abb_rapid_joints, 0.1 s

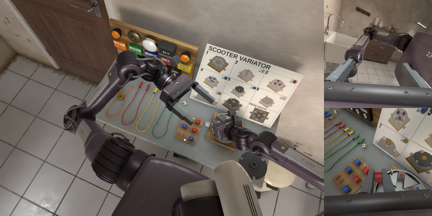R joints 77 38 -108 112 -20 -25 -92, 471 43 119, 41 58 -70, 81 -58 -1, 17. L joints 15 53 7 128 -66 52 -100, 333 99 438, -21 -98 -7, -93 18 31, 110. Torso joints 795. Base. Camera 28 48 1093, 35 22 -91, 50 -86 -1
T_ROB_R: MoveAbsJ [77.1,38.2,-107.9,112.1,-20.2,-25.5,-91.8], vmax, fine, tool0;
T_ROB_R: g_MoveTo 17.0;
T_ROB_L: MoveAbsJ [15.1,53.4,6.8,128.4,-65.6,51.8,-100.0], vmax, fine, tool0;
T_ROB_L: g_MoveTo 110.0;
Set_torso [794.7];
Set_base [0.0,0.0,0.0];

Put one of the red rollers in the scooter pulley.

T_ROB_R: MoveAbsJ [76.3,39.1,-106.7,111.7,-21.2,-31.1,-86.7], vmax, fine, tool0;
T_ROB_R: g_MoveTo 12.1;
